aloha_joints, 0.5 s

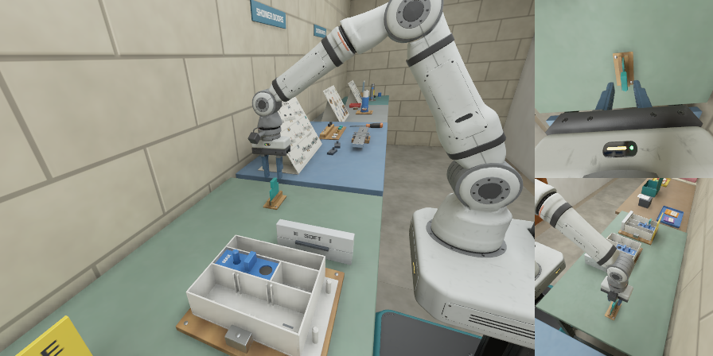R joints -2 23 99 0 58 -88, 585 17 106, -1 0 -100, 100 0 -1, 34. Torso joints 424. Camera 276 670 424, 41 -81 -42, -90 -42 -8
[-0.035, 0.409, 1.727, -0.005, 1.011, -1.536, 0.31, 0.424]

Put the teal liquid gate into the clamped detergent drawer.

[-0.036, 0.437, 1.753, -0.005, 0.956, -1.538, 0.31, 0.424]
